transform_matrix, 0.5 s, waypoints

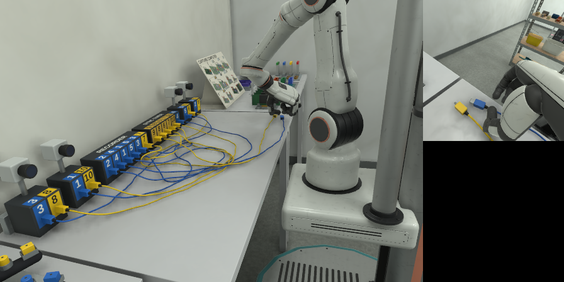R 261 -420 29, 10 -36 -93, -96 -28 0, 8, tips 24 46 155, 25 88 157, 9 62 105, -14 57 94, -30 56 85. Base. Camera 86 891 429, 35 -87 -36, -94 -34 -8
matrix: 0.256 -0.961 0.101 0.261 -0.890 -0.275 -0.363 -0.420 0.377 0.003 -0.926 0.029; gripper: 0.008; thumb: 0.024 0.046 0.155; index: 0.025 0.088 0.157; middle: 0.009 0.062 0.105; ring: -0.014 0.057 0.094; little: -0.030 0.056 0.085
base: 0.000 0.000 0.000

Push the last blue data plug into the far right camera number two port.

matrix: 0.249 -0.964 0.096 0.264 -0.892 -0.267 -0.365 -0.430 0.378 0.005 -0.926 0.023; index: 0.024 0.088 0.157; ring: -0.014 0.057 0.093
